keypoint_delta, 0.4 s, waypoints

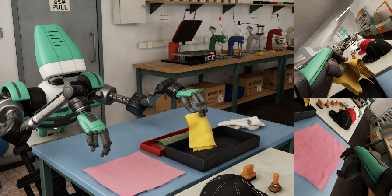R -173 449 1102, 0 100 1, 73 1 -68, 42, tips 15 18 124, 24 76 125, 6 75 125, -10 40 66, -22 39 60. L 197 363 1224, 42 76 -50, -46 65 61, 0, tips 16 -42 122, 23 -57 124, 6 -56 123, -10 -43 56, -22 -42 51. Base. Camera 555, 0 23 97, 100 1 0

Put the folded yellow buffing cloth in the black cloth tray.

R518500488496501502503500496t500500500i500500500m500500500r500500500l500500500 L541524481514482484514479489t501492497i499504499m500504498r500500500l501501501 B500500500
